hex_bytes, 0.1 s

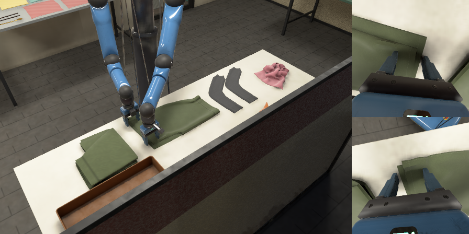R -259 1228 1251, 5 100 4, 79 -6 61, 65. L -137 1229 1106, 4 100 4, -78 6 -62, 65. Base. Camera 1246, 0 69 72, 100 0 0

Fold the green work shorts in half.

8018048078008008004EF8097FF8028008008004FE800800800
